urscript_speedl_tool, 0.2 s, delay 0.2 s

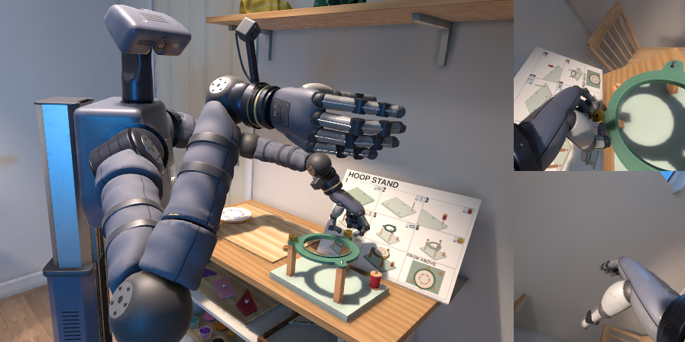R 152 45 481, 100 0 -3, -3 7 -100, 96, tips 15 -12 123, 21 106 124, 4 106 125, -13 107 122, -28 104 102. L 281 468 1037, -1 100 0, -93 -1 36, 19, tips 17 -23 106, 17 -71 107, 6 -43 73, -10 -41 64, -21 -39 58. Base. Camera 600, 1 26 96, 100 -4 0

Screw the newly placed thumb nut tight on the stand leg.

speedl(in_tool([0.000, 0.000, 0.000, 0.00, 0.00, 0.00]), a=5) # right
rq_move(0) # right
set_thumb([0.000, 0.000, 0.000]) # right
set_index([0.000, 0.000, 0.000]) # right
set_middle([0.000, 0.000, 0.000]) # right
set_ring([0.000, 0.000, 0.000]) # right
set_little([0.000, 0.000, 0.000]) # right
speedl(in_tool([-0.002, 0.003, 0.001, 0.02, 0.02, -2.14]), a=5) # left
rq_move(203) # left
set_thumb([0.000, 0.000, 0.000]) # left
set_index([0.000, 0.000, 0.000]) # left
set_middle([0.000, 0.000, 0.000]) # left
set_ring([0.000, 0.005, 0.003]) # left
set_little([0.000, 0.000, 0.000]) # left
set_base([0.000, 0.000, 0.00])
